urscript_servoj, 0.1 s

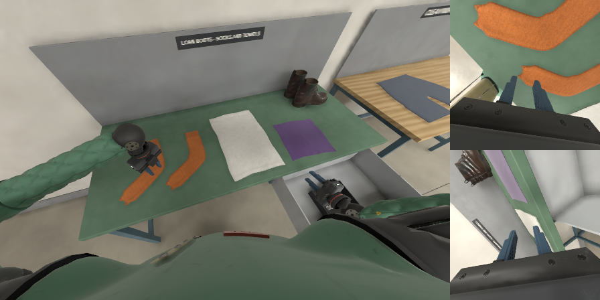R joints -2 96 -73 135 -76 -58 63, 378 -450 274, 93 21 -31, -35 22 -91, 34. L joints 36 60 -54 139 64 -100 -58, 479 243 346, 0 0 -100, 80 -60 0, 34. Torso joints 788. Base. Head -8 54. Camera 129 -12 916, 58 -8 -81, -14 -99 0
servoj([-0.0356, 1.6714, -1.2660, 2.3647, -1.3212, -1.0098, 1.0938]) # right
rq_move(177) # right
servoj([0.6323, 1.0396, -0.9391, 2.4284, 1.1163, -1.7417, -1.0081]) # left
rq_move(177) # left
set_torso([0.788])
set_base([0.000, 0.000, 0.0000])
set_head([-0.1401, 0.9416])

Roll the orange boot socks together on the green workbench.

servoj([0.0188, 1.5811, -1.1968, 2.3775, -1.2598, -0.9269, 1.0522]) # right
servoj([0.6375, 0.9767, -0.9867, 2.4127, 1.0712, -1.7534, -1.0629]) # left
set_base([0.000, 0.000, -0.0001])
